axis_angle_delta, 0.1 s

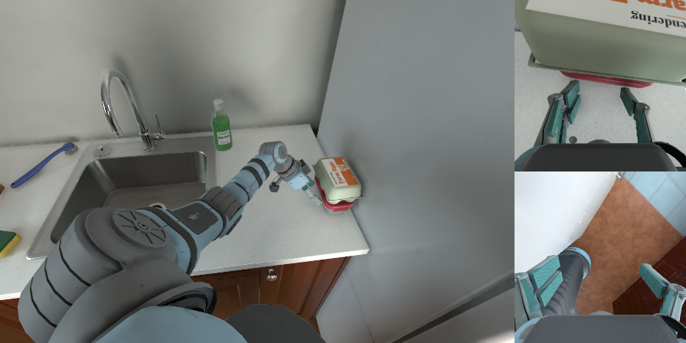R 522 -388 216, 0 0 -100, 0 -100 0, 120. L 560 315 39, 48 -35 -80, -47 -88 11, 68. Camera 76 59 661, 48 52 -71, 73 -68 0

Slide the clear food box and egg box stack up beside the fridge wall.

right position: 0.0 0.0 0.0; gripper: 12.0
left position: -2.1 1.5 1.5; rotation: -0.96 -0.21 0.18 0.2; gripper: 10.8
